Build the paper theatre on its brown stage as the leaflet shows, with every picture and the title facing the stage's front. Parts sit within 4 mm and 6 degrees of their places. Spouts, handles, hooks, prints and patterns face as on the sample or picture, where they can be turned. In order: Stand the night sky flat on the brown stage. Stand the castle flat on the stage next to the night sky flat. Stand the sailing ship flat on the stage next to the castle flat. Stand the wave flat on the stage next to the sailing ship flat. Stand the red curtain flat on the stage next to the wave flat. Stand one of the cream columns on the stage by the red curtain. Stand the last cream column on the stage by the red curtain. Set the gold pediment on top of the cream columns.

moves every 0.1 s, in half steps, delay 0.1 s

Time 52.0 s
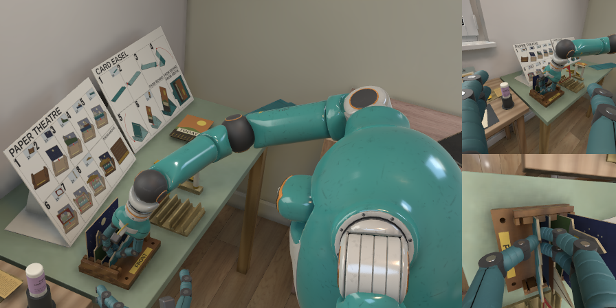C535 R452736481464593508413463533000t500492645i512507646m488506646e520683536 L478681408458508590591505542126t500575645i512426647m488426647e564719351

R499512502502500510500
R499510502503502508500
R500506500
R500504500499500502500
hold
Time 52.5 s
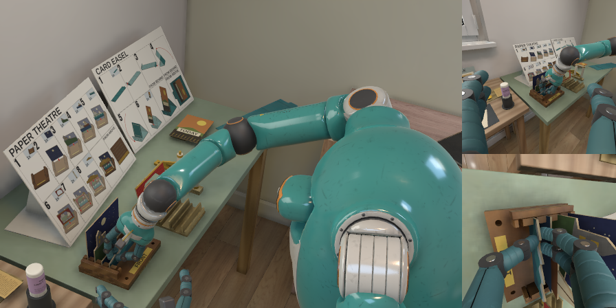C535 R452738482456589510417455534000t500492645i512507646m488507646e521685537 L478681408458508590591505542126t500575645i512426647m488426647e564719351

hold
Rt500507497i500495498m500494497
Rt500502499i500498499m500498499
Rt500499500i500501500m500501500
Rt500497500i500502500m500502500
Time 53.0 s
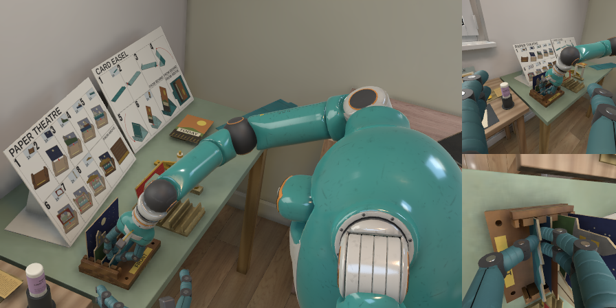C535 R452739482456589510417455534000t500491645i512508646m488507647e522685537 L479681408458508590591505542126t500575645i512426647m488426647e564719351

Rt500496500i500503500m500503500
Rt500496500i500503500m500503500
hold
Ri500502500m500503500
R500496500i500502500
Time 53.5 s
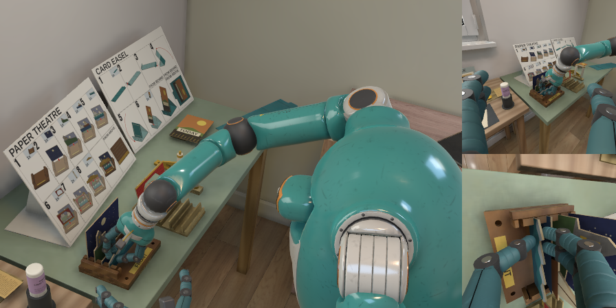C535 R452739482456589510417455534008t500487645i512511647m488511647e522685537 L478681408458508590591505542126t500575645i512426647m488426647e564719351

R500486500
R501472503
R502456510496500498500t500499501
R507442520493500495500t500496501i500503500m500503500
R510432537489500491500e505476544
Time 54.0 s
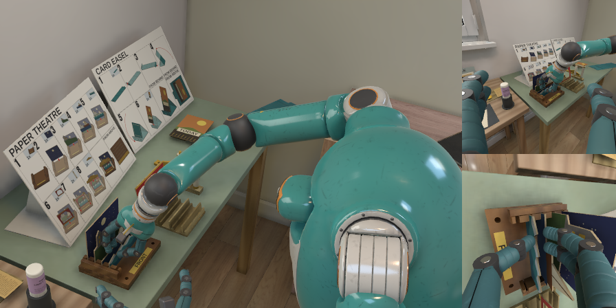C535 R452733482456589509417456534010t500486645i512513647m488513647e521683539 L478681408458508590591505542126t500575645i512426647m488426647e564719351

R512430553484500487500m500503500e513478556
R508440573477502482500
R503452590472502479500
R496468602469502476500
R492482612467502475500
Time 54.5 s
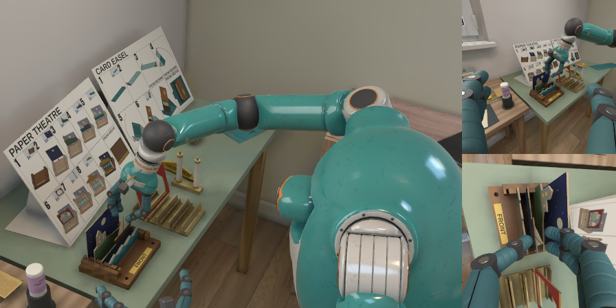C535 R455717498468595493412474541017t500482646i512516647m488516647e526677555 L478681408458508590591505542126t500575645i512426647m488426647e564719351

R494492612465502474500e530498543
R500500607467502475500e524502532
R509504593472502479500e518500523
R514510573478500484500
R514512549485500489500
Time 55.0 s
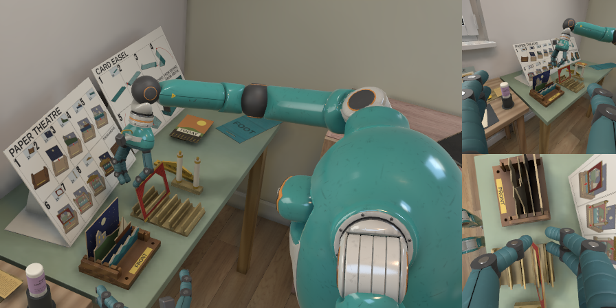C535 R455714527491592462411509544017t500482646i512516647m488517647e533675567 L478681408458508590591505542126t500575645i512426647m488426647e564719351

R512516527492500492500
R506508511497502497500
hold
R500500500
hold
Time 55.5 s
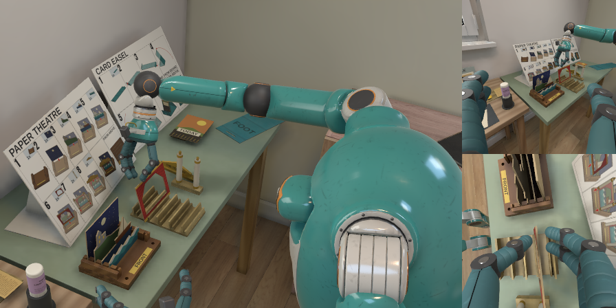C535 R457716532495590456412516544017t500482646i512516647m488517647e535676568 L478681408458508590591505542126t500575645i512426647m488426647e564719351

R500504500
R503512499
R505522498501498498500t500504500i500496500m500496500
R508530497t500506498i500496499m500496499
R508532497t500503500i500497500m500497500
R508526497502500501500t500506497i500495498m500495498
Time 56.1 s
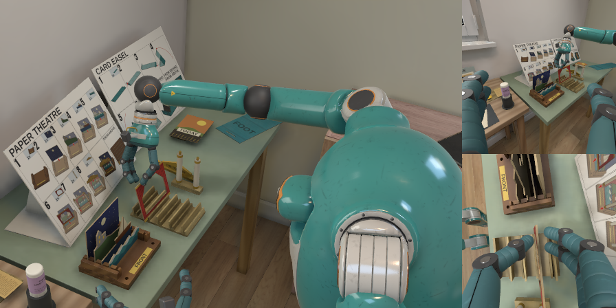C535 R458720532495590457411516543011t500485646i512514647m488514647e535677568 L478681408458508590591505542126t500575645i512426647m488426647e564719351

R505516498t500500501i500499500m500499500
hold
Ri500502501
Rt500504500i500496501m500497501
Rt500506499m500496500
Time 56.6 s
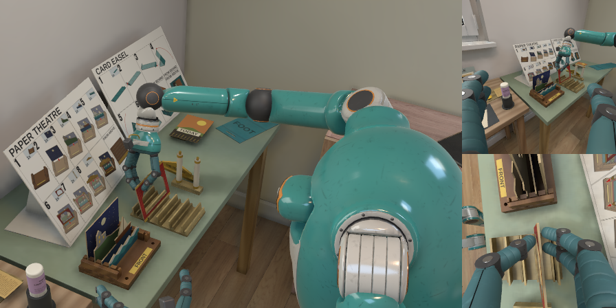C535 R459724532495590458411516543008t500487646i512512646m488512646e537679568 L478681408458508590591505542126t500575645i512426647m488426647e564719351

Rt500506500i500495500m500495500
Rt500505500i500495500m500495500
Rt500501500i500498499m500499500
Rt500507496i500493497m500495497
R500502500t500513492i500488494m500490494
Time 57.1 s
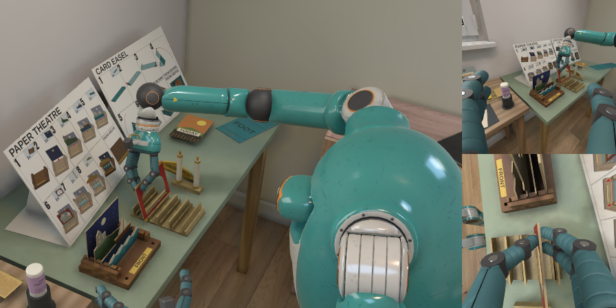C535 R459724532495590458411516543000t500491646i512508648m488509647e536679568 L478681408458508590591505542126t500575645i512426647m488426647e564719351

Rt500517490i500486493m500487494
Rt500516491
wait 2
R497494501
R497486501
R495476502
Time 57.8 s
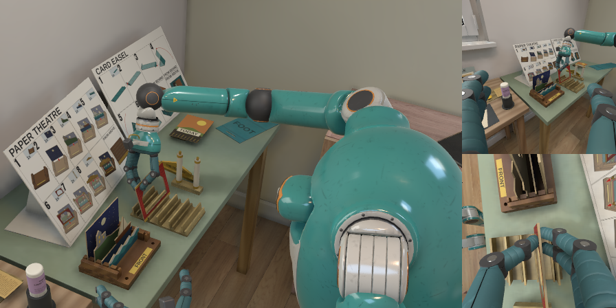C535 R459724532495590458411516543000t500493645i512507647m488507646e536679568 L478681408458508590591505542126t500575645i512426647m488426647e564720351

R492466499
R493456486
R498450473500498504500
R513470458503498503500
R520470443504500506500
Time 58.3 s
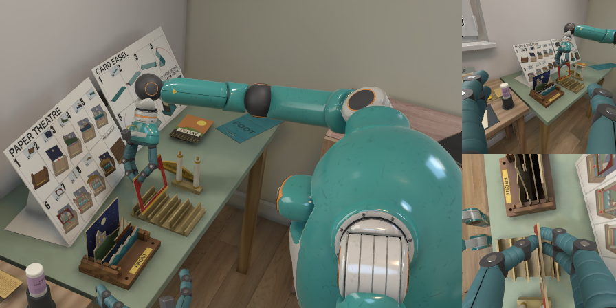C535 R459716529495591458411515543000t500493645i512507647m488507646e535676568 L478681408458508590591505542126t500575645i512426647m488426647e564719351

R526472424505500509500
R530478408506498511500
R522484401506496511500e489514480
R507488401506496511500
R490492400506498511500
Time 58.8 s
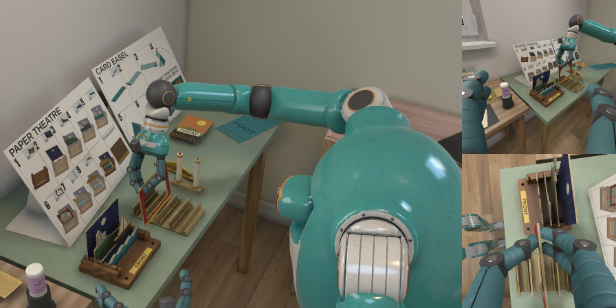C535 R465710509487592463410504543000t500493645i512507647m488507646e535678568 L479681408458508590591505542126t500575645i512426647m488426647e564719351

R479496402506498511500
R472500408504498510500
R470504418504498510500
R473510436505500509500
R479512456504500506500
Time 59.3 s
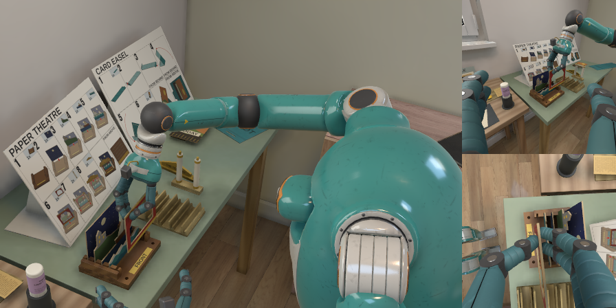C535 R460709484479592468409493541000t500493645i512507647m488507646e525677553 L478681408458508590591505542126t500575645i512426647m488426647e564719351

R487514475
R491514490
hold
hold
R500500500
